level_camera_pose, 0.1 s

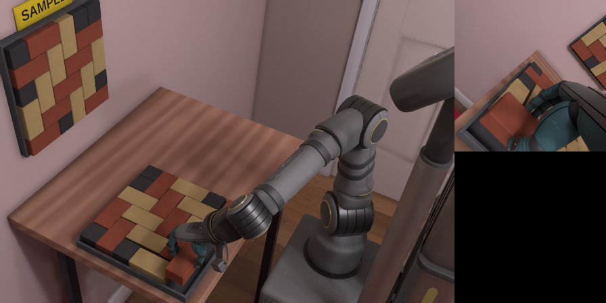R -22 865 660, -5 100 3, -88 -6 47, 38, tips 14 13 105, 18 64 105, 3 64 105. Base. Camera 940, 5 66 75, 100 -7 0
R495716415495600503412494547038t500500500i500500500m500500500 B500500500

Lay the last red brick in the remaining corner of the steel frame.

R495717415494600503412493546024t502526494i500484496m500490497
